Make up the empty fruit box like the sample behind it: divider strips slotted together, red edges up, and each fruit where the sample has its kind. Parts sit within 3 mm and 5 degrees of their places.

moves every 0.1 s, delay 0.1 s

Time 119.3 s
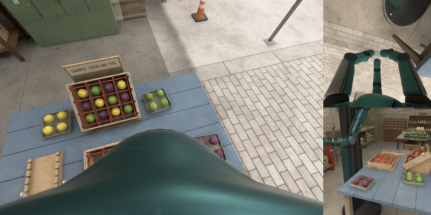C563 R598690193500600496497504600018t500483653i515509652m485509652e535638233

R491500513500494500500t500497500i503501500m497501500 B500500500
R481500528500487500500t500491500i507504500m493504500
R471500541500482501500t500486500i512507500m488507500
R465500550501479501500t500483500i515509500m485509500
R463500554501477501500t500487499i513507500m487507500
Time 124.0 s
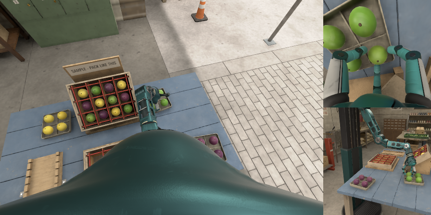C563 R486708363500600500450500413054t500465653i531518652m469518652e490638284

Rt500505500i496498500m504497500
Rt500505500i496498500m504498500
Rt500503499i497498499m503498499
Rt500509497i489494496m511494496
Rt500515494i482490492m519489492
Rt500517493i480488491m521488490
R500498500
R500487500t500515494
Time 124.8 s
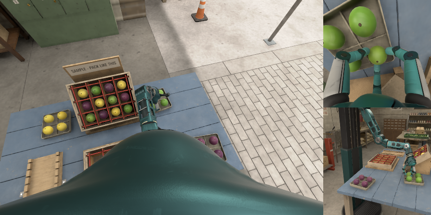C563 R486708363500600500450500413044t500471652i527516651m474515652e490638284

R500474500
R500458499m519489492
R499449495
R497458477500497500500
R495473457499493500500
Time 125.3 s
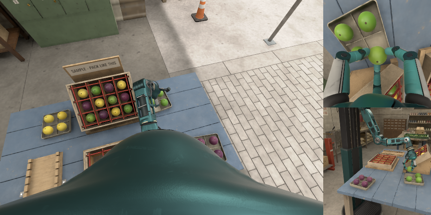C563 R486692362500600501450501413042t500472651i526515651m474515651e491639282

R493487444499491500500
R492496439499491500500
R490500438499490500500
R487501439499490500500
R483502440499490500500
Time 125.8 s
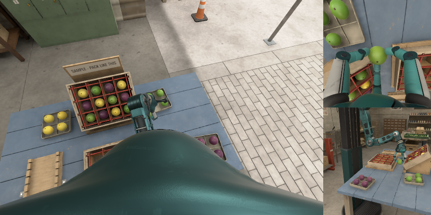C563 R482684334500600501464501407042t500472651i526515651m475515652e494647257

R479501441499491500500
R475501442499491500500
R473501444499490500500
R472501445499490500500
R471501446499491501500
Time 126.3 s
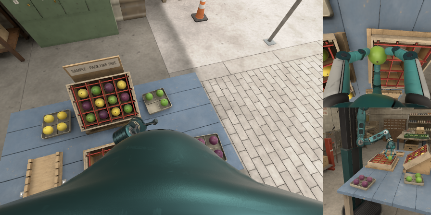C563 R469684302501600501482501402042t500472651i526515651m475515652e506647236

R471501447499491501500
R473502450499491501500
R479507461498493500500
R486513474498495500500
R491517485
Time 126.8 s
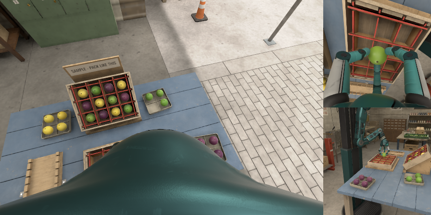C563 R455685275501600501498501400042t500472651i526515651m475515652e515646240

R496520493
R499521498
R500521499
R500520499
R500517500
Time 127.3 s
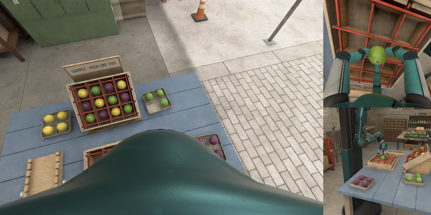C563 R452696271500600500500500400042t500472651i526515651m475515652e517646242

R500510500
hold
R500500500
hold
Rt500510496i486492494m514492494
Rt500504499i495497499m505497499
Rt500499500i501500500m499500500
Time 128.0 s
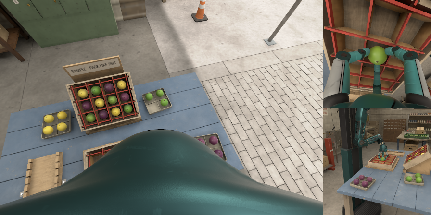C563 R452701271500600500500500400042t500472652i526515651m475515652e517646241

Rt500499500i501501500
Rt500498500i501501500m499501500
Rt500498500i501501500m499501500
hold
Rt500498500m498501500
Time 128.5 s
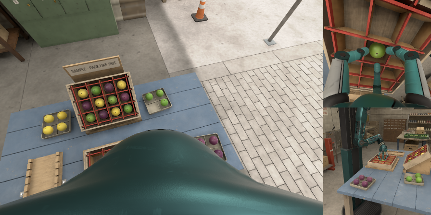C563 R452701271500600500500500400048t500468652i529516652m472516652e517646242

Rt500497500i501501500
hold
R500498500m499501500
R500487501
R502476505
R510475520500502500500i501500500
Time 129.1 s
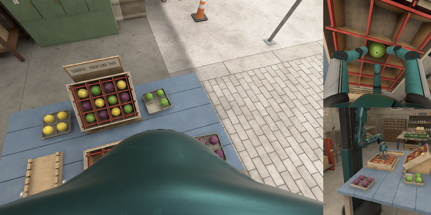C563 R452699271500600500500500400053t500465652i530517652m470517652e517646241

R519480536500504500500
R525489547500506500500
R527497552501506499500
R527500554501506499500
R527500554501506500500
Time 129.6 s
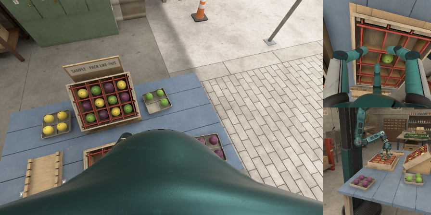C563 R463690291500600499492499400053t500465652i530518652m470517652e512646234

R527500554501506500500
R527501554501506499500
R528501555501506499500
R528500555501507500500
R528500555501507500500
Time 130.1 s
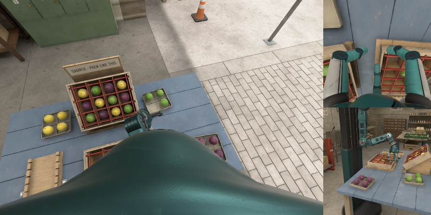C563 R478690320500600499481499402053t500465652i530518652m470517652e499648244

R528500554501506499500
R527500554501506499500
R527500554501506499500
R526500554501506500500
R525502551501506500500
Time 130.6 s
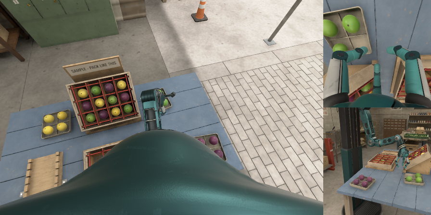C563 R494690349500600499469499405053t500465652i530518652m470517652e496645268

R521508541501505500500
R514516529501503500500
R507521515501502499500
R502521505
R499513501501500500500
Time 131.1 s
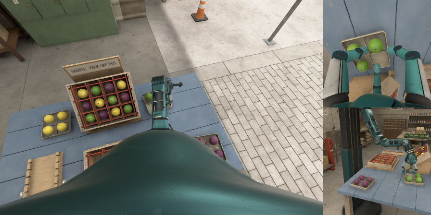C563 R504696368500600499462499408053t500465652i530518652m470517652e498637286

R499505500
hold
hold
R499510501t500496500i503502500m497502500
R498519502
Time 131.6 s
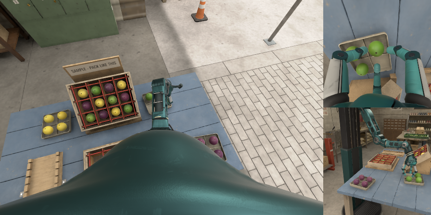C563 R504700369500600500462500408053t500465652i530518652m470517652e498637286

R498520502
R500516501
R500509500
R500503500
hold
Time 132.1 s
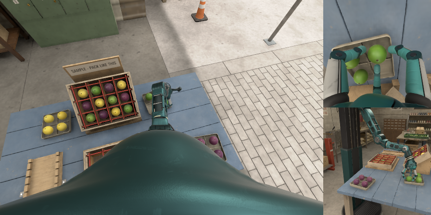C563 R504708369500600500462500408060t500461652i533519652m467519652e498636288

hold
Rt500502500i498499500m502499500
Rt500504500i496498500m504498500
hold
Rt500504500i496498500m504498500
Rt500504500i496498500m504498500
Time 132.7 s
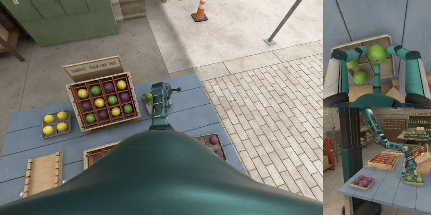C563 R504708370500600500462500408054t500465652i531518652m470518652e498636289

Rt500504500i496498500m504498500
Rt500499500i501500500m504498500
Rm501499500
Rt500506498i492495497m507496497
Rt500513496i484490494m515492494
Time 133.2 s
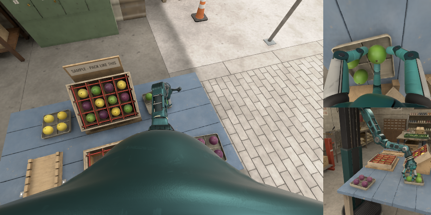C563 R504708370500600500462500408049t500466652i529517652m473515653e498636289

R500498500t500518494i478487491m520488490
R500486500
R500472500
R500456499m518490492
R497447494
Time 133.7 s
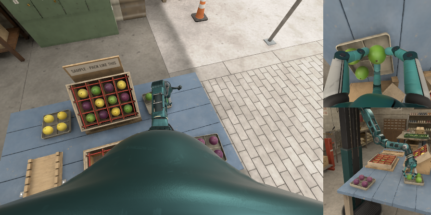C563 R504702369500600501462501408042t500470651i526515652m476514651e498637287

R486458476499498500500
R475477457499495500500
R470491446499494500500
R469497443499494500500
R470500442499494500500
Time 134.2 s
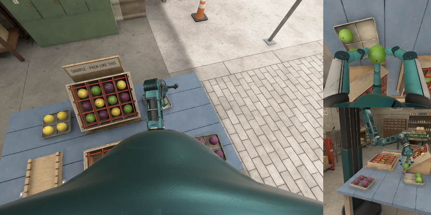C563 R495684354500600501467501406041t500470651i526515652m476514651e495643273

R472501441499494500500
R474501440499494500500
R477501439499494500500
R478501438499494501500
R477501438499494501500
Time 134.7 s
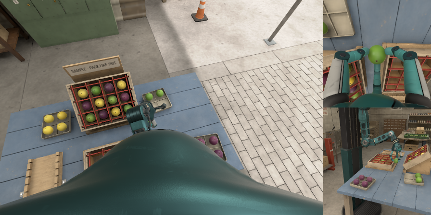C563 R479684322501600501478501402041t500470651i526515652m476514651e498648246

R478501439499494500500
R479501439499494500500
R484501439499494501500
R491501440498494501500
R502501445498494500500
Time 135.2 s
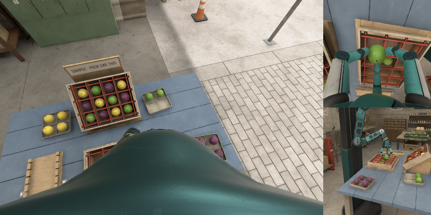C563 R468684289500600501489502401041t500470651i526515652m476514651e516645231

R511501452499495500500
R515503457499496500500
R515507464499496500500
R513512473499497500500
R508517484499498500500
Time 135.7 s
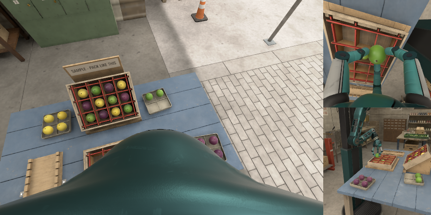C563 R472685263500600501498501400041t500470651i526515652m476514651e537639246

R503521492
R501522497
R501522499i481490491m516490493
R501521499
R500517500
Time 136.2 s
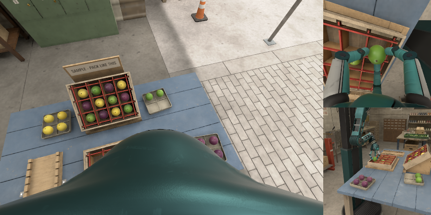C563 R474696259500600500500500400041t500470651i526515652m476514651e539637253

R499509500
R500502500
hold
hold
R500500500t500510497i487493495m511493496
Rt500502499i497498499m503498499
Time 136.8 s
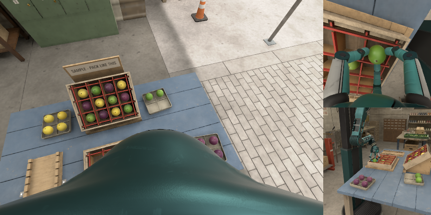C563 R475701258500600500500500400041t500470651i526515651m476514651e539637253

Rt500499500i501500500m499500500
Rt500499500i501501500m499501500
Rt500499500i501501500m499501500
Rt500499500
hold
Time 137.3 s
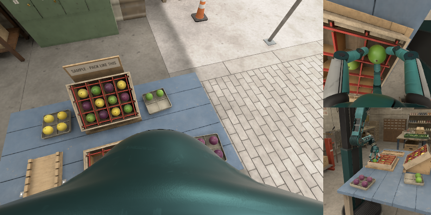C563 R474701258500600500500500400047t500467652i528516652m474515652e539637253

Rt500499500i501501500m497502500
R500496500t500499500i502501500
R499484500t500498500m496502500
R492475498500501500500m498501501
R474476493500504500500t500499501
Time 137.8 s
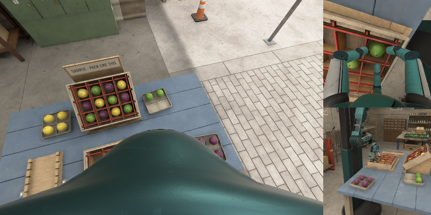C563 R474698258500600500500500400051t500466652i530517652m471517652e539637253

R460483494500507500500
R461491509500510499500
R475498529500512499500
R498500546500511500500
R517500555500509501500m499500500
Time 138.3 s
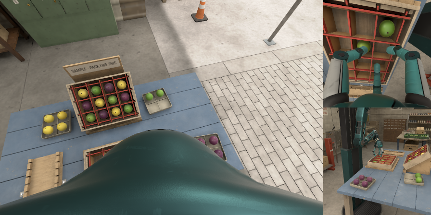C563 R459690263501600500485500401053t500465653i530517652m470517653e521645245

R524499557501508501500
R524499557502508500500
R522500557502508500500
R521501557501509500500
R522500557501509499500
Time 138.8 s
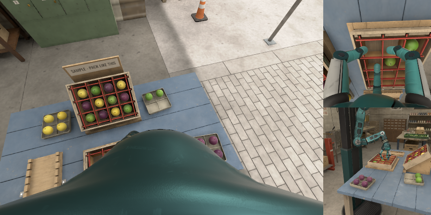C563 R469690293499600499469499405053t500465653i530517652m469518653e511646233

R523500558502508499500
R523500558502508500500
R523500557501508500500
R521500557501508499500
R517499558501509499500
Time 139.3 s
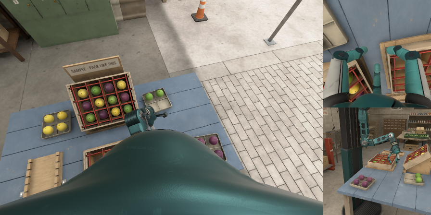C563 R482690324499600499454499411053t500465653i530517652m469518653e496648249

R511497559501509500500
R504495560501509500500
R497492560501510499500
R490490558501510499500
R483489555501509500500
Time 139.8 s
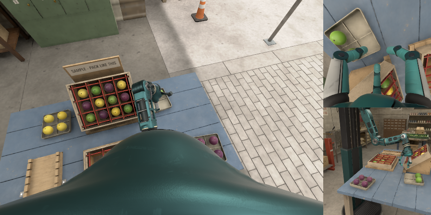C563 R488688357500600499439499421053t500465653i530517652m469518653e491640279

R479488548501508500500
R481490535501506500500
R486493522501503500500
R493496510501501500500
hold
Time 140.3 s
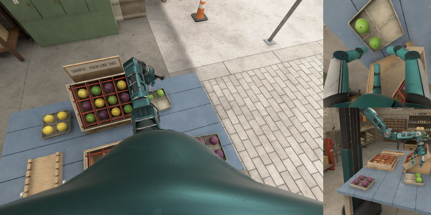C563 R480683379500600499430500429053t500465653i530517652m469518653e484623303

hold
hold
hold
R500504500e500503500
R500511500e500510500
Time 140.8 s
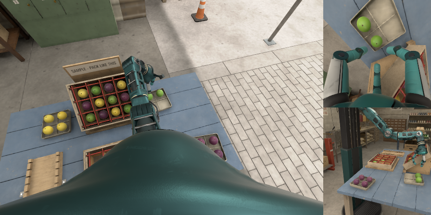C563 R479682380500600500429500429053t500465653i530517652m469518653e483623304

R500518500e500517500
R500523500e500520500
R500524500e500520500
R500522500e500520500
R500520500e500520500
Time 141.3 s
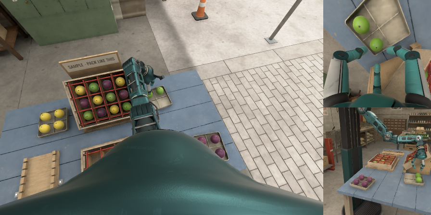C563 R479684380500600500430500429053t500465653i530517652m469518653e483623304

R500517500e500520500
R500510500e500518500
hold
hold
hold
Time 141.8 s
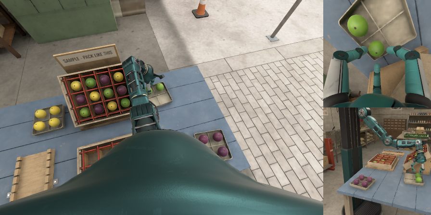C563 R479682380500600500429500429053t500465653i530517652m469518653e483623304

hold
hold
R501510501500501500500t500497500i503502501m497501500
R501520501
R501521501
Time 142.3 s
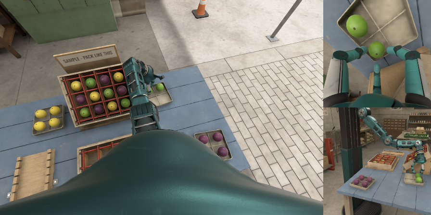C563 R479685380500600500429500430056t500464653i531518652m468518653e483622304

R500517500i501501500
R500509500
hold
hold
hold
Rt500504500i497498500m503498500
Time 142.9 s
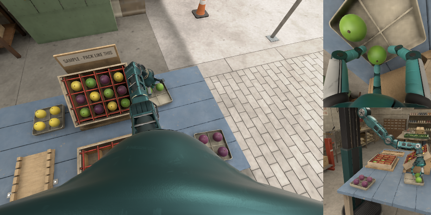C563 R479691381500600500429500430060t500462653i533519653m467519653e483621305

Rt500506500i495497500m505497500
Rt500506500
Rt500506500i495497500m505497500
Rt500506500i495497500m505497500
Rt500503499i496498499m504498499
Rt500509496i488493495m512493495
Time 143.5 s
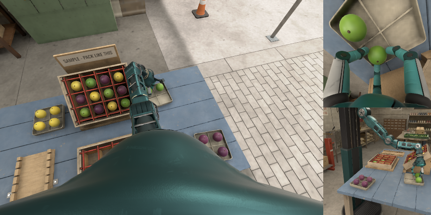C563 R479691381500600500429500430047t500469653i528516653m472516653e483621305

R500501500t500515494i481489491m519489491
R500498500t500517493i479488490m521488490
R500486500
R500472500
R501456499
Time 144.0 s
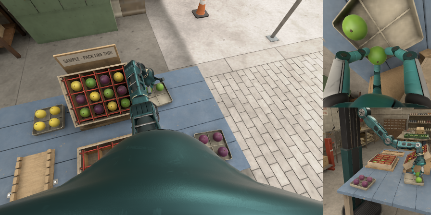C563 R479687381500600500429500430042t500471652i526515652m474515652e483622305

R506447496
R524458486
R542477475
R550491466
R544497460499498500500
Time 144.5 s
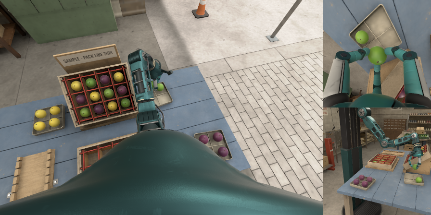C563 R492667373500600501429501430042t500471652i526515652m474515652e488628299

R514500453499491500500
R480501449499483500500
R462501448499481499500
R456501450499482499500
R455501451499482500500
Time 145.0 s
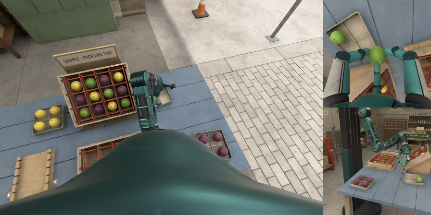C563 R488667347500600501447501415042t500471652i526515652m474515652e492641278

R457501452499482500500
R457500452499482500500
R456500452499482501500
R455501451499482501500
R455501451499482501500
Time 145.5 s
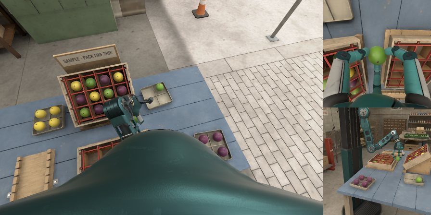C563 R464667321501600501479501402042t500471652i526515652m474515652e490646259

R456501451499482501500
R456501452499483501500
R456501452499483500500
R458501454499483500500
R465505462499485501500
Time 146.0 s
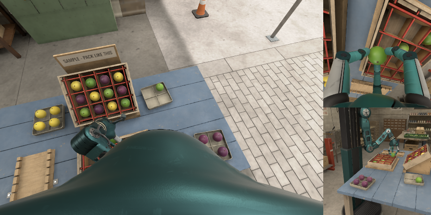C563 R440667295501600501512501401042t500472652i526515652m474515652e489647251

R474511472499489501500
R485516484499494501500
R493520493
R497522497
R499522499
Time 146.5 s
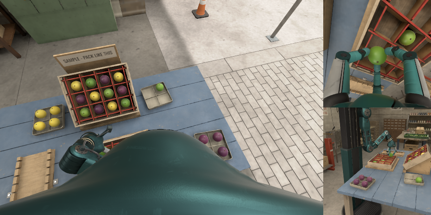C563 R430675284500600501525500403042t500471652i526515652m474515652e489647248

R500521500
R500518500
R500511500
hold
R500500500
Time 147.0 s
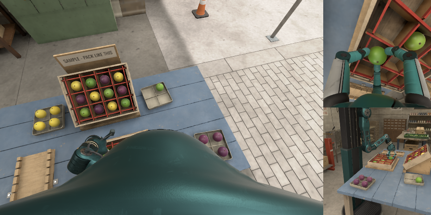C563 R430684284500600500525500403042t500472652i526515652m474515652e493648247

hold
Rt500511496i486491494m514492494
R501500500t500504499i495497499m505497499
R502500499t500499500i501500500m499500500
Rt500499500
R500499500t500498500i501501500m499501500
Rt500498500i501501500m499501500
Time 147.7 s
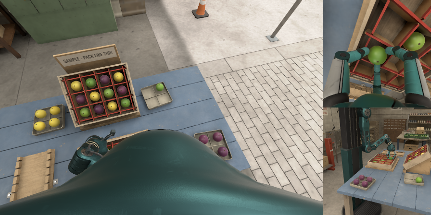C563 R430684284500600500525500403047t500469652i528516652m472516652e494648246

Ri501501499
hold
R500498500t500498500
R500487501
R503475504i501500501m499500500
